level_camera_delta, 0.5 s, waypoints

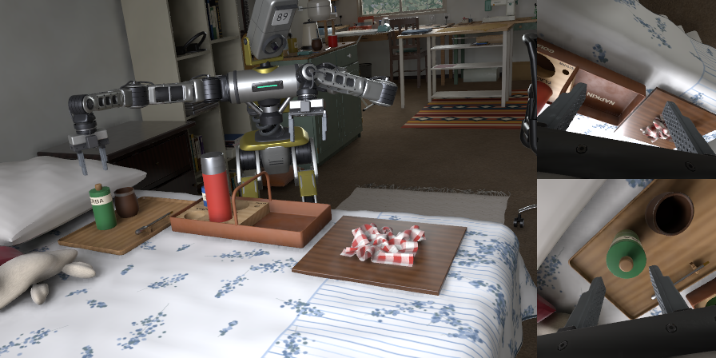R -608 435 1653, 0 100 0, 82 0 57, 55. L 84 419 1700, -8 94 -33, 97 0 -24, 94. Base. Camera 641, -3 30 95, 99 11 0

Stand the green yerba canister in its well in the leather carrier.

R499558498 L500500500 B500500500
